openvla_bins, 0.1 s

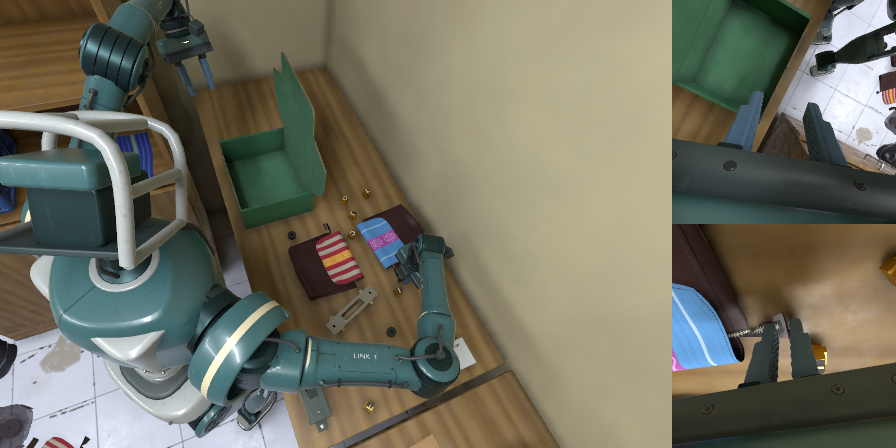R 199 156 1036, -12 48 87, 50 79 -37, 12. L -338 -344 902, 19 78 60, -79 48 -38, 41. Base. Camera 965, 8 -53 -85

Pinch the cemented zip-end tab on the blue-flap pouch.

127 125 129 140 124 132 29 128 128 128 128 128 128 94 128 128 128
